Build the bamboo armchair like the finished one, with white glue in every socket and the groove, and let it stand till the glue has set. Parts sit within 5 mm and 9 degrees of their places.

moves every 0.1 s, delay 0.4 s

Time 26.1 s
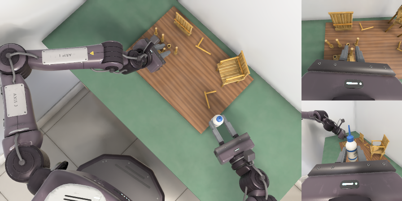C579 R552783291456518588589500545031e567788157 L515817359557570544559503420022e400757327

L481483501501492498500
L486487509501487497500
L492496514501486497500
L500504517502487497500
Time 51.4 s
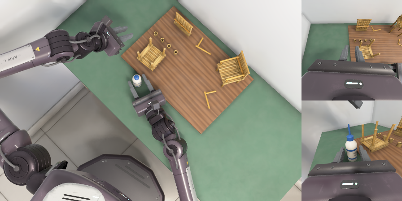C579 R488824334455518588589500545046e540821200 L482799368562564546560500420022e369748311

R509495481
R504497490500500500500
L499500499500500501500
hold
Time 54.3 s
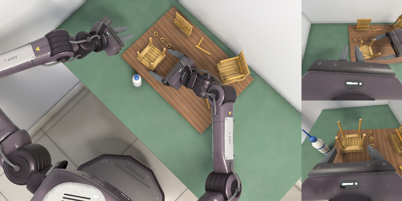C579 R509823350434553554563500577098e557790238 L482799369561565546560500420022e369748311

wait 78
R493505504
R487510509
R484511510
R487509509
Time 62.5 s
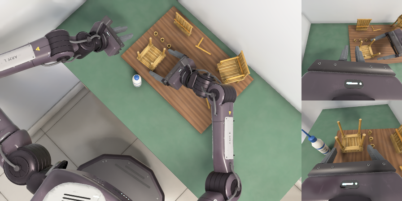C579 R509824350434553554564500577098e557791238 L482799368561565546560500420022e369748311

R493505504
hold
hold
R500499499
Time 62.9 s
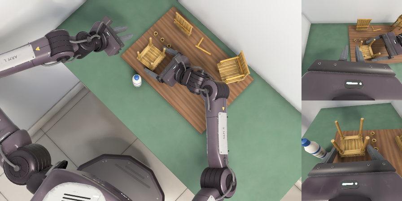C579 R503828354434553554563500577098e552791242 L482799369561565546560500420022e369748311

hold
hold
hold
hold
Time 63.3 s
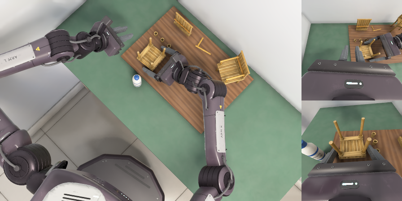C579 R503829355434553554563500577098e552791242 L482799368561565546560500420022e369748311

R500499498500500500475 L500499498500500500540
L500499498500500500540
L500499499500500500540
L500499499500500500540
L501499499500500500540
L501499498500500500540
L500499498501500500540
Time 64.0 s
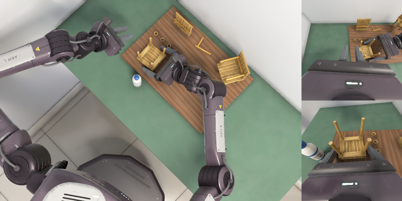C579 R503829355434553554563500577085e552790243 L482799369561565546560500420023e369748311

R501499498500500500492 L500499499501500500540
L500499499
hold
hold
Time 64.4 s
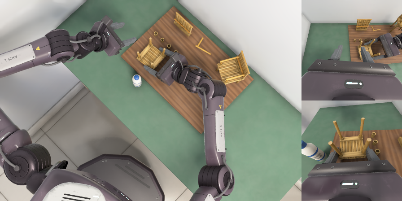C579 R503829355434553554563500577079e552791243 L482799368561564546560500420073e369748311

hold
R500494499 L503496495497498497500
R500485499e499497502 L508492490492494491500
R503480497502501501500e502501497 L513487484486490485500
R509484493504503504500 L519482478481487480500
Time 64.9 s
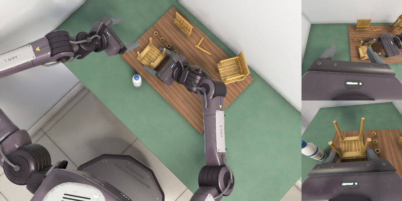C579 R503829355434553554563500577079e552790242 L482799369561564546560500420098e369748311

R518486489507505509500 L522479475476485477500
R526485485511507513500 L524479473473486476500e502498501
R531483483514509514500 L523479473471487476500e502497501
R534482482516510514500 L523478473470487477500
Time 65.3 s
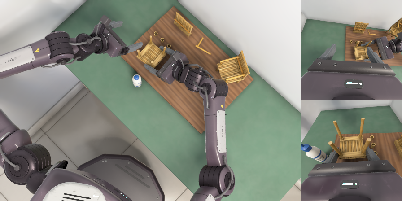C579 R505822354434550557565500576079e554792240 L487794363568559543567471432098e368748310

R534479482515511516500 L522478473469488478500
R533475482513511518500 L522479473467490479500
R530469483509510522500 L522480474466491481500
R527463485505509526500e484518481 L521479474465492482500
